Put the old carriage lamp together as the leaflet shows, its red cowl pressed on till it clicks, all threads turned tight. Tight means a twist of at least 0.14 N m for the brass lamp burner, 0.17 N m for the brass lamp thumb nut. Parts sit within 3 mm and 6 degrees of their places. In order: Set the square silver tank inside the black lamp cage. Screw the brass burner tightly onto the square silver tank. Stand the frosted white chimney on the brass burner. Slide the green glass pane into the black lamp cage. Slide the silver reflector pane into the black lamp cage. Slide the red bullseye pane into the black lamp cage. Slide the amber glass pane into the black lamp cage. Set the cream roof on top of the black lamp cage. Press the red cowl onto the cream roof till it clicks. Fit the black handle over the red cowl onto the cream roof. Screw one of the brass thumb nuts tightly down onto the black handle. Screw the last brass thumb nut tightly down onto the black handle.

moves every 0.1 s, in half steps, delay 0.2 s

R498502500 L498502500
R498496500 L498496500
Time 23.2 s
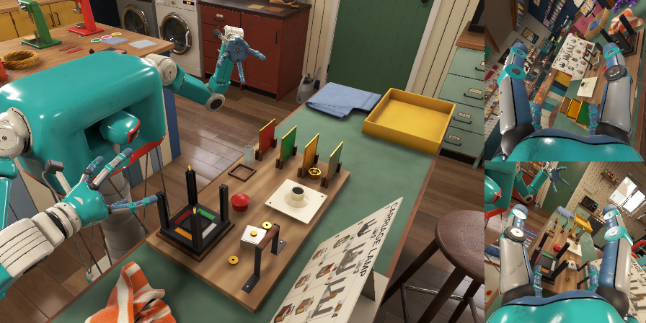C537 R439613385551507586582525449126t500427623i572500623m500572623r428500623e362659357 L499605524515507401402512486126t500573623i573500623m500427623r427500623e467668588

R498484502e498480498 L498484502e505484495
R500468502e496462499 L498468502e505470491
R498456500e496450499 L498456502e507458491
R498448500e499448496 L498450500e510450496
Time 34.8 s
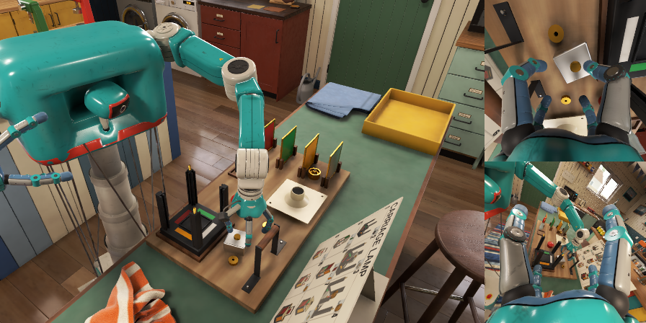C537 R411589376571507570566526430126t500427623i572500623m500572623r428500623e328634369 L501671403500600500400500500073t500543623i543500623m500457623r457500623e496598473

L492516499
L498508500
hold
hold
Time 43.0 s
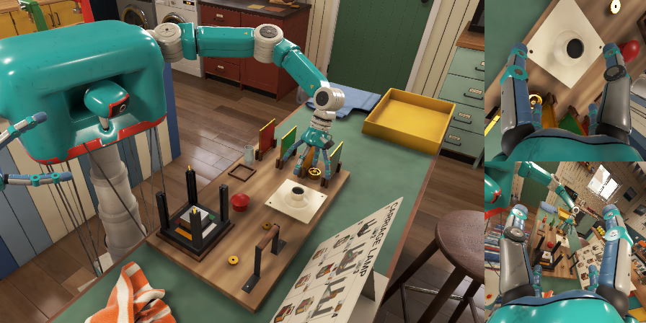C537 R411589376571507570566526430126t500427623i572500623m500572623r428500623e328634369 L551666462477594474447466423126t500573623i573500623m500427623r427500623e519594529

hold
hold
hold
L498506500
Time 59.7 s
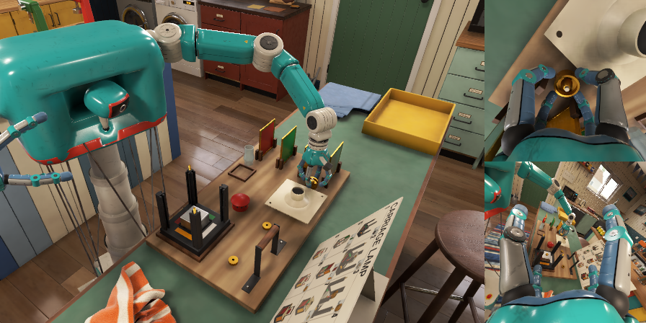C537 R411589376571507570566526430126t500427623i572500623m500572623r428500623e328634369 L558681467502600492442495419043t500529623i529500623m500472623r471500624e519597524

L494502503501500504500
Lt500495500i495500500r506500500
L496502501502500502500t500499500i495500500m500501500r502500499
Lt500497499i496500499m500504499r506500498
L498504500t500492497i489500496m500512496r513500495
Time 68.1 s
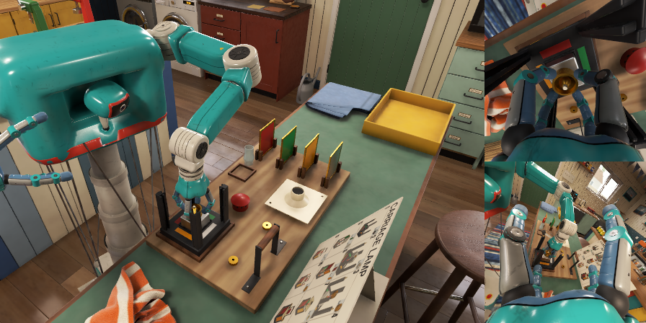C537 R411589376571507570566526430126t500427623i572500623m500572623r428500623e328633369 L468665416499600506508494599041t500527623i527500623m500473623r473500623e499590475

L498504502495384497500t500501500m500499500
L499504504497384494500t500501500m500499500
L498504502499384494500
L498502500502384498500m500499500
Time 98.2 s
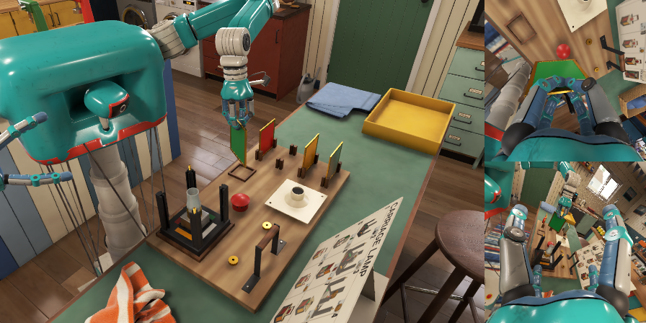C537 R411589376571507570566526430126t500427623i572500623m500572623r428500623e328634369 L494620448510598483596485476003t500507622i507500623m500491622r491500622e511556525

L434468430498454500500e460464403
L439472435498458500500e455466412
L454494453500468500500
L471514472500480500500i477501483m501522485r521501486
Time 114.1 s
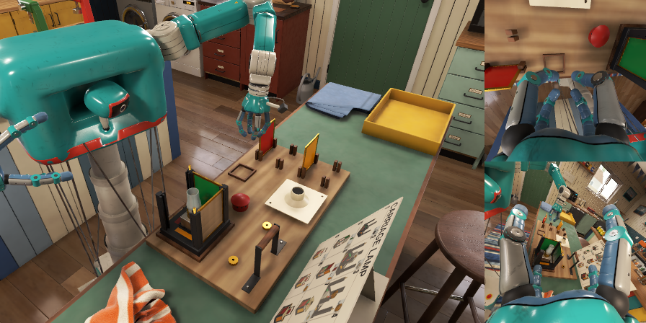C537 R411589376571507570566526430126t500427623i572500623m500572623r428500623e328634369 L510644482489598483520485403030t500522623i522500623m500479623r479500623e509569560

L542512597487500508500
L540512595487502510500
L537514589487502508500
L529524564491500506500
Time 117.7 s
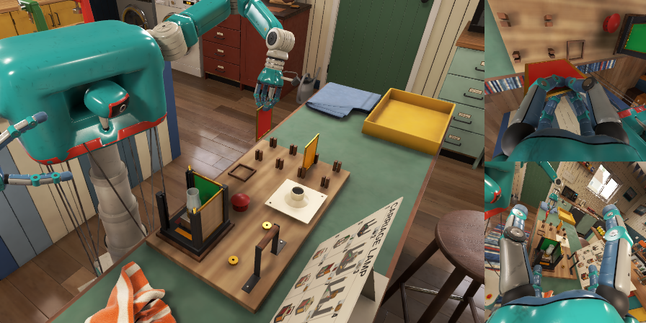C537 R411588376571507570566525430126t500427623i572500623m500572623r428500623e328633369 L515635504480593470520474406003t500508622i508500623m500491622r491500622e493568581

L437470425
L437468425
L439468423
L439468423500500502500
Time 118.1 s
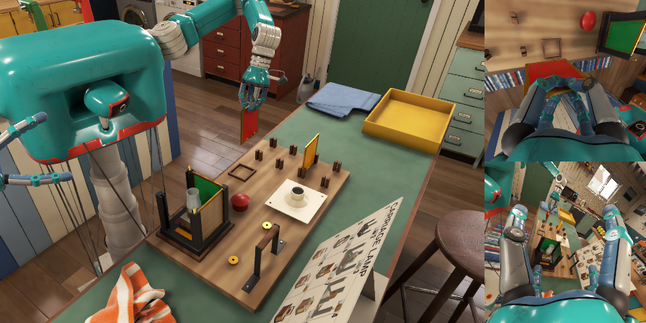C537 R411589376571507570566526430126t500427623i572500623m500572623r428500623e328633369 L502628487480593470520474406003t500508622i508500623m500491622r491500622e501566572

L439470423
L439470425e529478416
L439470425
L439468423
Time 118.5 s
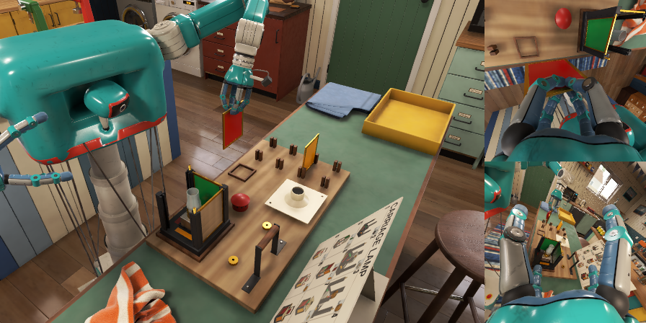C537 R411589376571507570566526430126t500427623i572500623m500572623r428500623e328634369 L489621469479593470520474406003t500508622i508500623m500491622r491500622e509563555

L439468423
L439468423
L437466423e494470402
L437468425e484468403
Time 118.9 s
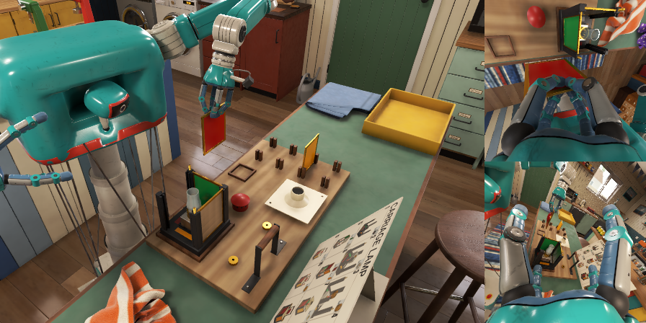C537 R411589376571507570566526430126t500427623i572500623m500572623r428500623e328634369 L476614452479593470520474406003t500508622i508500623m500491622r491500622e512558533

L439470425500498502500e479472406
L439474425e473478409
L444498430e474488415
L452526443498500500500e478502427
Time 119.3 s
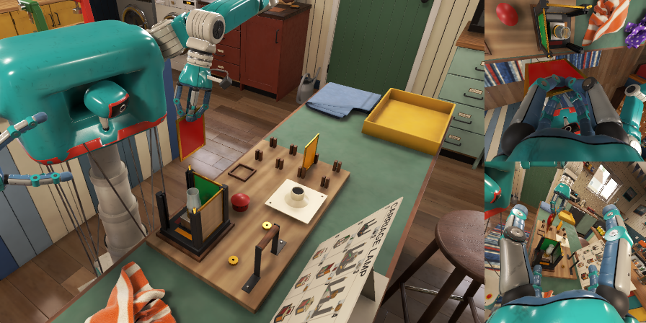C537 R411589376571507570566526430126t500427623i572500623m500572623r428500623e328634369 L463607434479593470521474406003t500508622i508500623m500491622r491500622e507552512

L472544466e491512455
L490544489e501516480
L498526502e503510493
L499510504e502502500
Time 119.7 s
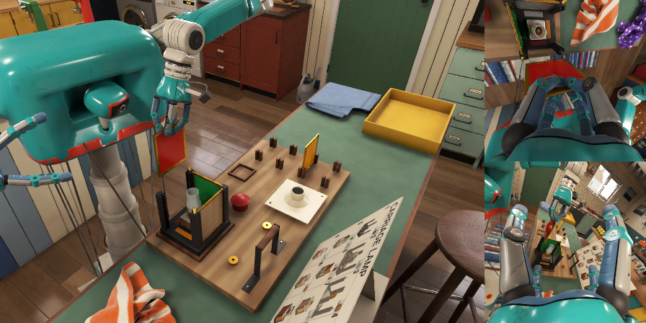C537 R411589376571507570566526430126t500427623i572500623m500572623r428500623e328634369 L455612423479593469521474406003t500508622i508500623m500491622r491500622e505554501

L498502502e500498502
hold
L500502500
L500514500502500500500
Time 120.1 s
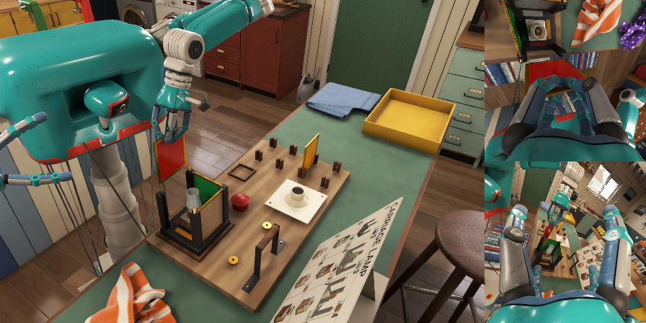C537 R411589376571507570566526430126t500427623i572500623m500572623r428500623e328633369 L455615424479593469521473406003t500508622i508500623m500491622r491500622e505554501

L500526498502502498500
L500532498502502498500
L498532500
L498534502
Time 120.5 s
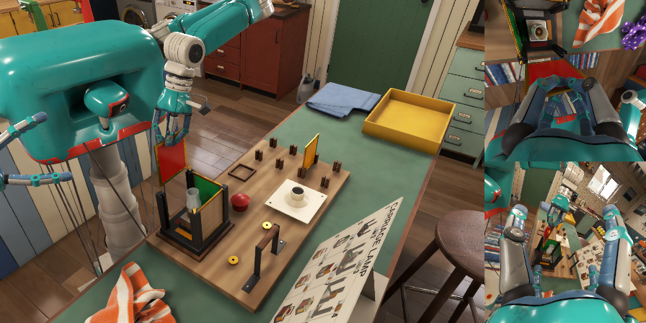C537 R411589376571507570566526430126t500427623i572500623m500572623r428500623e328633369 L455618423479593470520474406003t500508622i508500623m500491622r491500622e505556499

L498540502
L498558502
L500574500
L500582500
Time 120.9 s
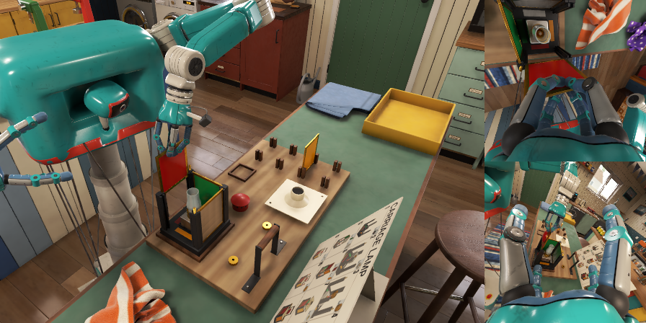C537 R411589376571507570566526430126t500427623i572500623m500572623r428500623e328633369 L455627423480593471520474405003t500508622i508500623m500491622r491500622e506560496

L498582500e500534478
L498568502
L500550500
L500536500
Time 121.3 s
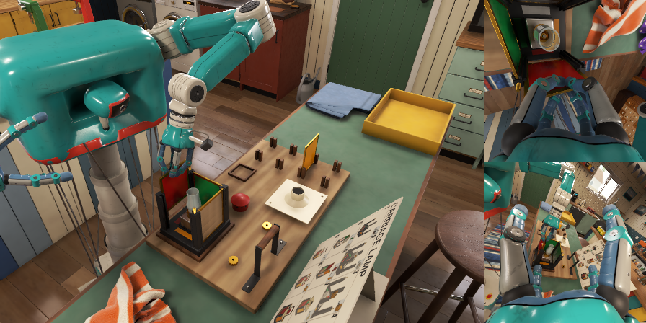C537 R411589376571507570566526430126t500427623i572500623m500572623r428500623e328634369 L455644423479593471520475405003t500508622i508500623m500491622r491500622e507568492

L500526500
L500514500
hold
hold
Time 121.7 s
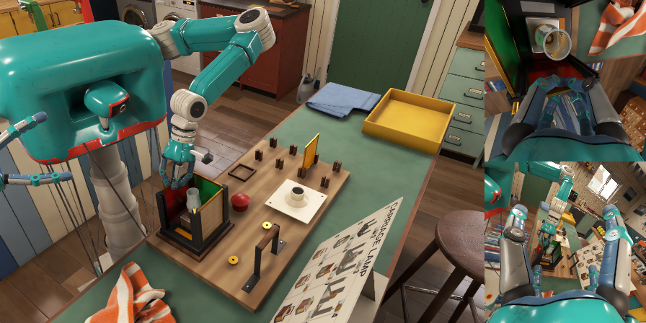C537 R411589376571507570566526430126t500427623i572500623m500572623r428500623e328634369 L455651423479593471519475405003t500508622i508500623m500491622r491500622e507571491

hold
L500500500t500493496i488500493m500512494r512500493
Lt500499500i499500500m500501500r501500500
L500498502t500502500i501500500m500499500r499500500
L500490502t500503500i502500500m500498500r498500500
L503472504t500503499i503500499m500497499r497500499
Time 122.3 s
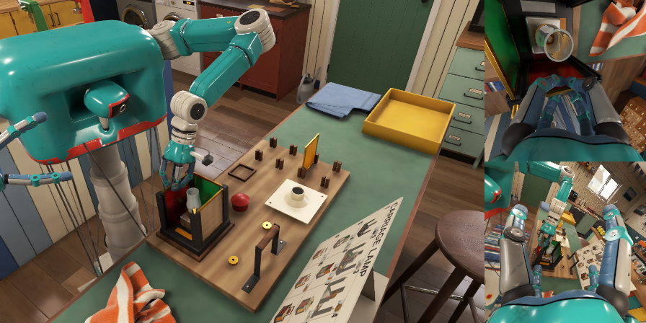C537 R411589376571507570566526430126t500427623i572500623m500572623r428500623e328634369 L455651423479593471520475405006t500509623i510500624m500490623r490500623e507571491

L506454509t500508499i509500499m500492499r492500499
L517434517t500510500i511500500m500489499r488500499
L531426527502500498500m500491500r491500501
L553444542t500505501m500495501r495500501e518468572
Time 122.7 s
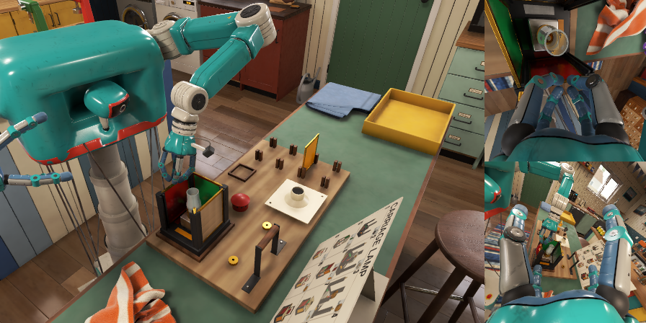C537 R411589376571507570566526430126t500427623i572500623m500572623r428500623e328634369 L457642425480593470520474405020t500517622i516500622m500483622r483500622e508566496

L573472551504500499500e523486581
L586496555504500499500e524502583
L588510555504500497500
L586516555
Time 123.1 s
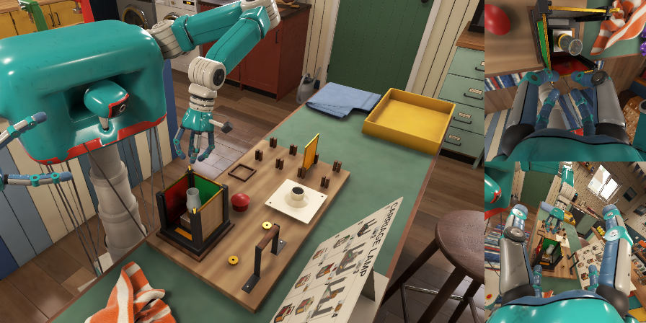C537 R411589376571507570566526430126t500427623i572500623m500572623r428500623e328633369 L472634435481594472520476405030t500521623i521500623m500478623r478500623e512562512

L586516555504500497500
L588516555504500497500
L588516555504500497500
L586516555
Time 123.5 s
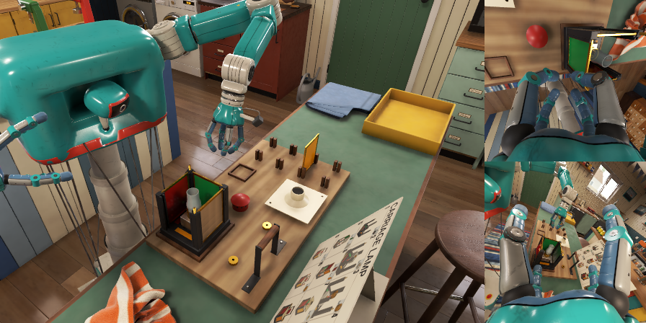C537 R411589376571507570566526430126t500427623i572500623m500572623r428500623e328634369 L491637447482595475519478404030t500521623i522500623m500478623r478500623e515566529

L586516555502500498500e496508551
L586516555503500495500e494502548
L588514553
L588514553504498497500
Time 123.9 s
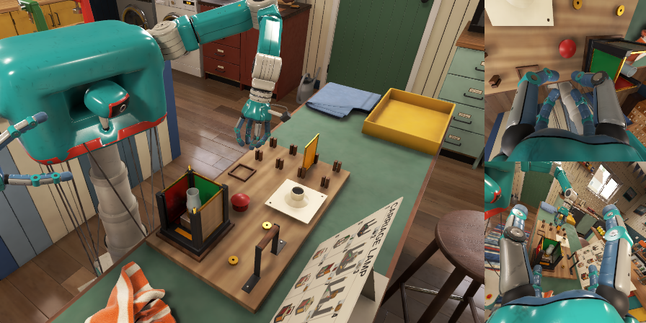C537 R411589376571507570566526430126t500427623i572500623m500572623r428500623e328634369 L510640460484596477519480404030t500521623i522500623m500478623r478500623e514568541

L588514555504498497500
L586516555504500497500
L586516555
L588516553501500496500
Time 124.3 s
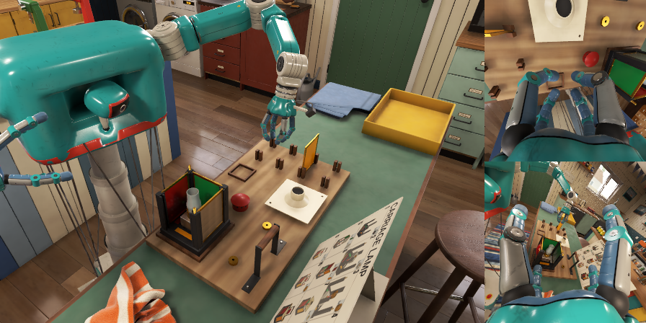C537 R411589376571507570566526430126t500427623i572500623m500572623r428500623e328634369 L530643472485597479519482403030t500521623i522500623m500478623r478500623e514571548

L588516553503500495500
L586516553e503508495
L579516550502500498500
L556524535
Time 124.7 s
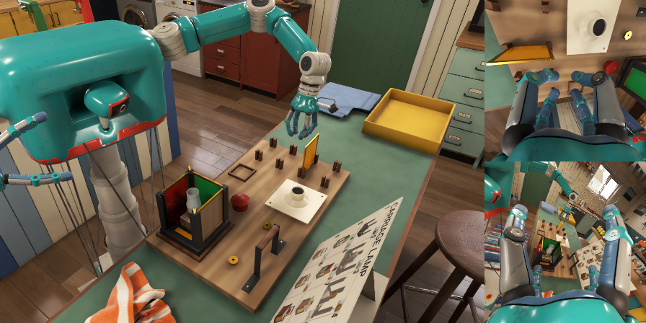C537 R411588376571507570566526430126t500427623i572500623m500572623r428500623e328633369 L549646484487597482519484403030t500521623i522500623m500478623r478500623e514574549

L532532521502500498500
L513524508
hold
hold
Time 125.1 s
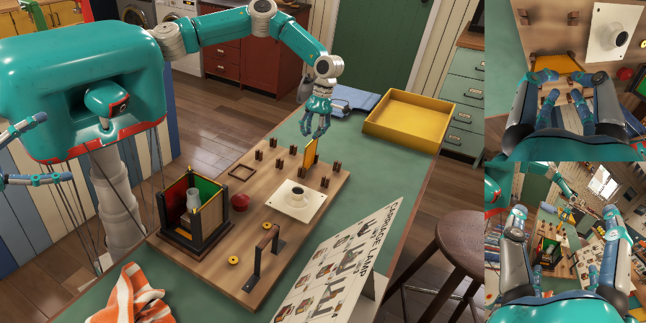C537 R411589376571507570566526430126t500427623i572500623m500572623r428500623e328634369 L557652489488598483519485403030t500521623i522500623m500478623r478500623e515577548

hold
hold
L500518498502500498500t500496500i496500500m500505500r504500500
L499536496503500495500t500495500i495500500r505500500
L500540498t500495500i495500500m500506500r505500500
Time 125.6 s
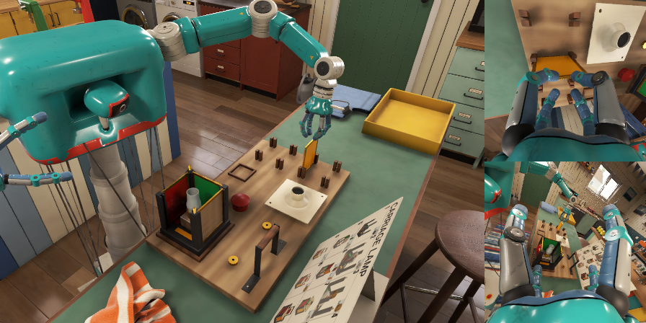C537 R411589376571507570566526430126t500427623i572500623m500572623r428500623e328633369 L557653489489598483519485403029t500521623i521500623m500479623r479500623e515577547

L500532500t500495500i495500500m500506500r505500500
L500518502t500495500i495500500m500506500r505500500
L498506502t500495500i495500500m500506500r505500500
Lt500495500i494500500m500506500r506500500
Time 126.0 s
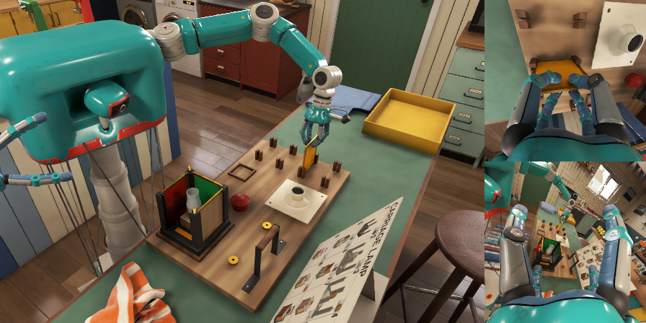C537 R411589376571507570566526430126t500427623i572500623m500572623r428500623e328634369 L558659489490598484518486403015t500514623i515500623m500485624r484500623e516580545

Lt500495500i494500500m500506500r506500500
Lt500495500i494500500m500507499r506500500
Lt500499499i497500499m500503498r502500499
Lt500493496i489500494m500512493r511500494
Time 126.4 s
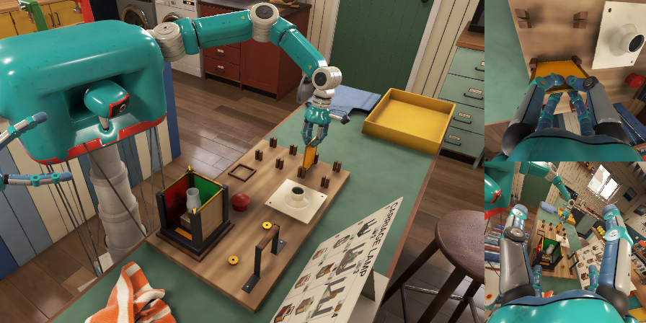C537 R411589376571507570566526430126t500427623i572500623m500572623r428500623e328633369 L558659489490598484518486403007t500510624i511500624m500490625r489500624e516580546

Lt500487491i481500487m500520486r519500487
Lt500483489i476500483m500526482r524500483
hold
Lm500524484r522500485
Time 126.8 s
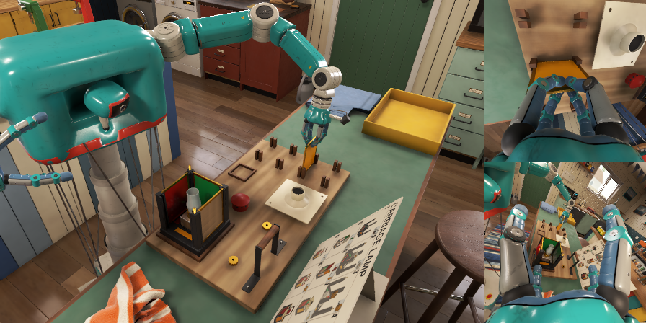C537 R411589376571507570566526430126t500427623i572500623m500572623r428500623e328634369 L558659489490598484518486403003t500508622i508500623m500492623r491500623e516580546

L498496500
L498478500
L500458500
L500444502
L496436501
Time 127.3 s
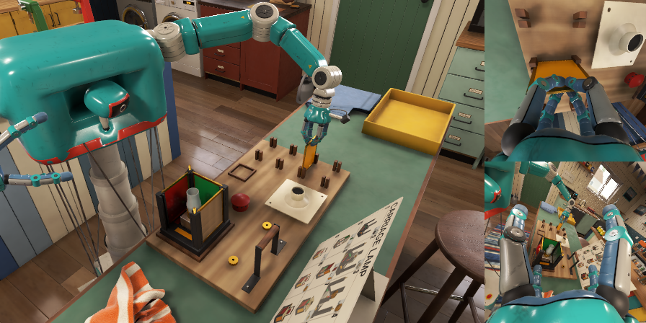C537 R412589376571507570566526430126t500427623i572500623m500572623r428500623e328633369 L557656489490598484518486403003t500508622i508500623m500492623r492500622e516578546

L482428489500494500500
L466426475502486502500
L445440458500476502500e490466504
L428460443500468500500
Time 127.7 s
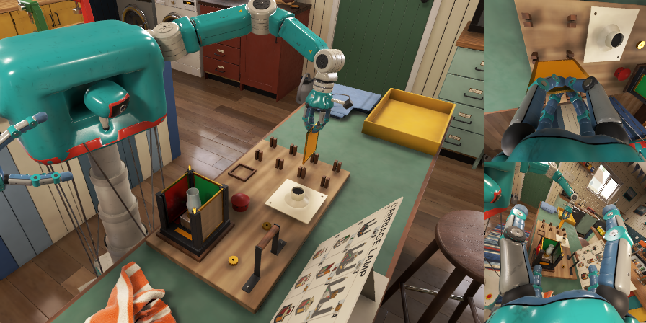C537 R412589376571507570566526430126t500427623i572500623m500572623r428500623e328633369 L555642487490598484522486403003t500508622i508500623m500492623r492500622e514572549

L421472438500466500500
L421476436500464502500
L421476436500464502500
L418476434500464500500
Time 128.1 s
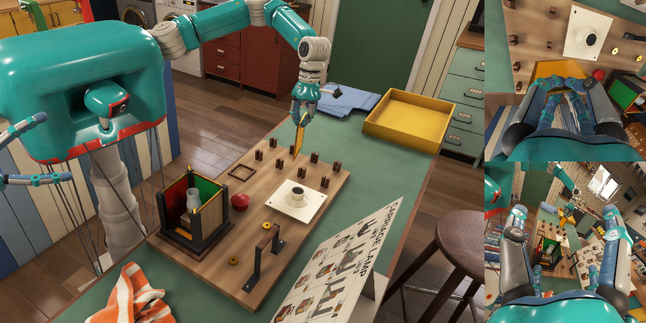C537 R411589376571507570566526430126t500427623i572500623m500572623r428500623e328634369 L541633474495598482543486411003t500508622i508500623m500492623r492500622e513567547

L418476434500462502500e499472458
L419476436500462502500
L421476436500462500500
L421478436500464500500
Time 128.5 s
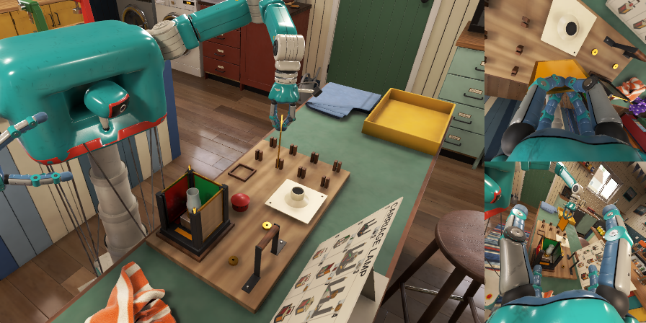C537 R411589376571507570566526430126t500427623i572500623m500572623r428500623e328634369 L524627459499598481566486426003t500508622i508500623m500492623r492500622e513562539

L421478436500464502500
L419476436500462502500
L421476436500462500500
L421476436500464500500e472466417
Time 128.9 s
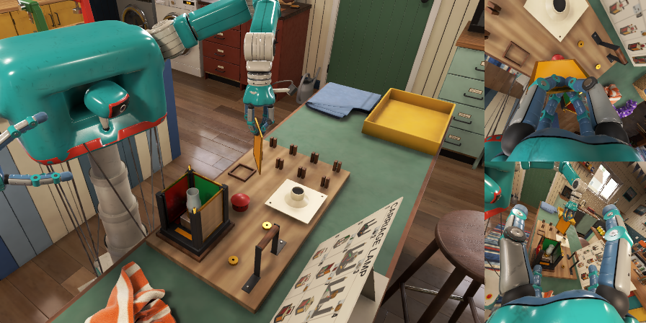C537 R411589376571507570566526430126t500427623i572500623m500572623r428500623e328634369 L507622444505598481583486447003t500508622i508500623m500492623r492500622e511556523

L421476436498464500500e464464415
L421476436498464500500
L419478436500462502500
L419476436500462502500
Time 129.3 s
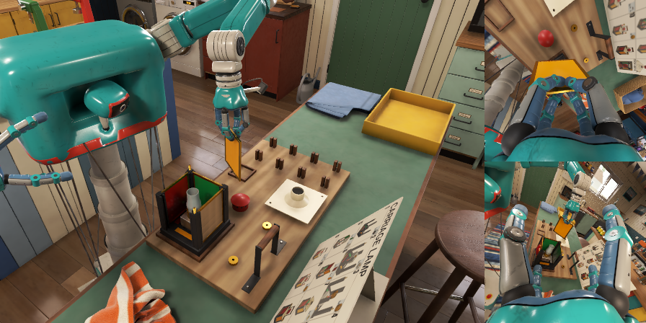C537 R411589376571507570566526430126t500427623i572500623m500572623r428500623e328633369 L490617429510598482595485471003t500508622i508500623m500492623r492500622e504549505

L420476434500464500500
L421478436500464500500
L423486438500466500500
L428496443498468500500
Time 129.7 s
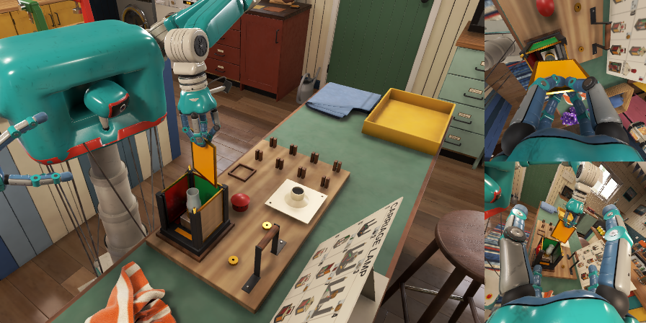C537 R411589376571507570566526430126t500427623i572500623m500572623r428500623e328633369 L473611414514598486599485499003t500508622i508500623m500492623r492500622e491545486

L451518463498478500500
L479534483500490500500
L495528497
hold
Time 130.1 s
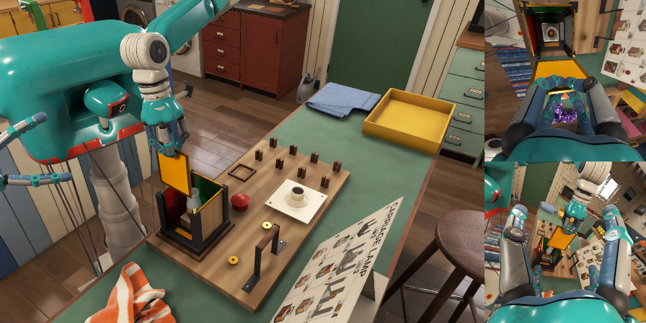C537 R411589376571507570566526430126t500427623i572500623m500572623r428500623e328633369 L460612404517598488597485518003t500508622i508500623m500492623r492500622e481547475

hold
hold
L500514502500500500500
L502528500
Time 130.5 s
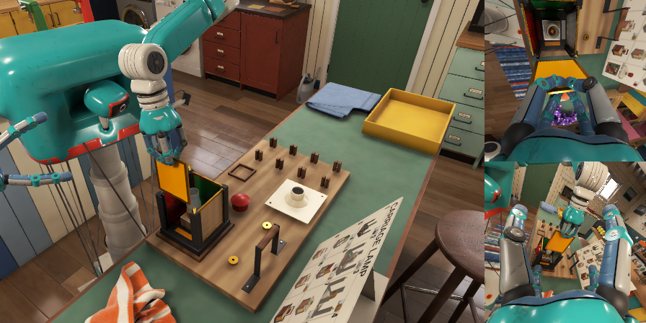C537 R411589376571507570566526430126t500427623i572500623m500572623r428500623e328633369 L460615404517598488597485519003t500508622i508500623m500492623r492500622e481547474

L502534500502500500500
L500534500
L498536502
L498542502
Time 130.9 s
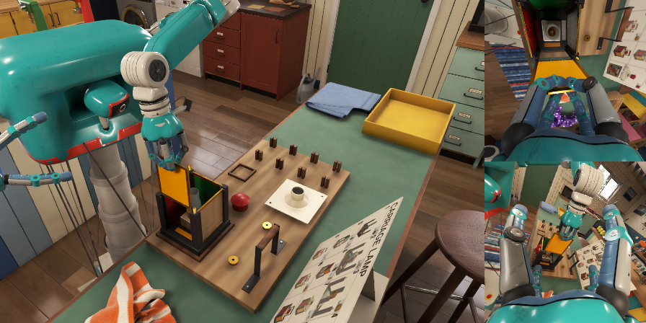C537 R411589376571507570566526430126t500427623i572500623m500572623r428500623e328633369 L461620403517598489597485518003t500508622i508500623m500492623r492500622e481550473

L498558502
L498574502500498500500
L498582502
L498580500
